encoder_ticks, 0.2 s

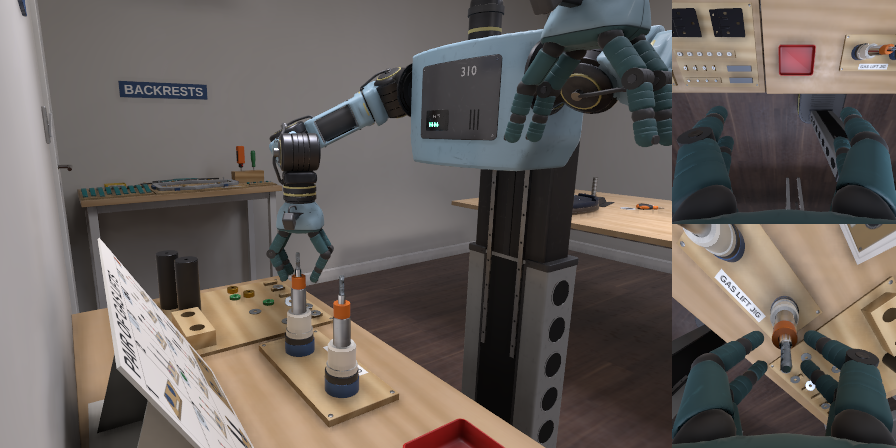R joints 59 34 -78 108 64 -92 111, 407 -86 153, 0 0 -100, 77 -63 0, 40, tips 19 -28 131, 19 28 131, -19 27 131, -19 -27 131. L joints -37 87 67 126 106 -115 127, 321 372 412, 0 0 -100, 0 -100 0, 112, tips 19 66 131, 19 -66 131, -19 -66 131, -19 66 131. Torso joints 774. Base. Camera 758 632 416, -50 -84 -21, -86 51 0
2722,2434,1159,3280,2776,1000,3306,40,19,-28,131,19,28,131,-19,27,131,-19,-27,131,1624,3033,2811,3481,3257,735,3490,112,19,66,131,19,-66,131,-19,-66,131,-19,66,131,774,0,0,2048

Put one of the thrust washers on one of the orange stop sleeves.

2752,2463,1173,3317,2815,977,3283,39,19,-27,130,19,28,131,-19,27,131,-19,-27,130,1623,3033,2811,3482,3256,736,3491,112,19,66,131,19,-66,131,-19,-66,131,-19,66,131,775,0,0,2048
